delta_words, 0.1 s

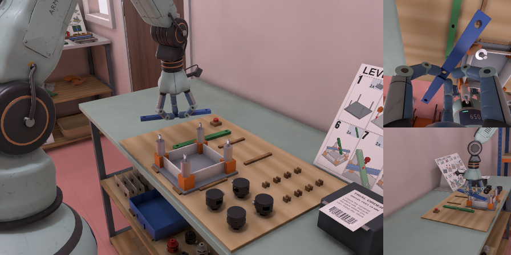R -57 401 933, 1 100 9, 16 9 -98, 20, tips 0 -21 134, 13 10 131, -13 10 131. Base. Camera 517, -1 42 91, 100 3 0

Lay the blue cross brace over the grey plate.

R right 14 up 12 near 37 tipaway 1 cw 5 close 15t500508495i496495497m504495497
